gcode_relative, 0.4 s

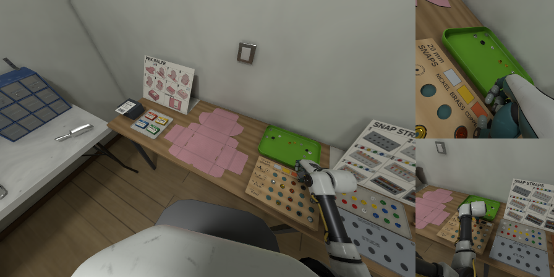R 421 -366 837, -1 1 -100, 100 4 0, 12, tips 18 28 106, 18 66 108, 7 44 73, -9 40 63, -21 39 58. Base. Camera 68 10 1498, 58 13 -80, 20 -98 -1

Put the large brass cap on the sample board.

G91 G1 X59.0 Y-56.0 Z-0.8 A-0.5 B0.1 C6.0 S12.1
M100 (ring) -1.0 -0.2 1.5
